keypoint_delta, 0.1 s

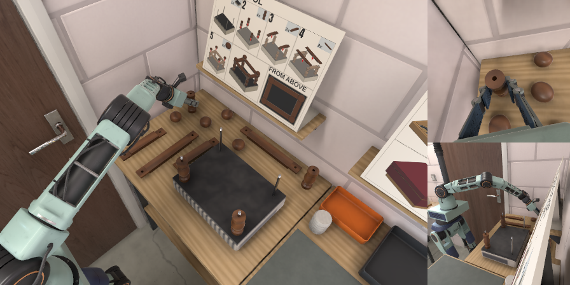R -102 865 906, 41 73 54, 80 0 -60, 36. Base. Camera 924, 0 79 62, 100 1 0

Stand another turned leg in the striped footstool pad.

R500492500528500479472500521 B500500500
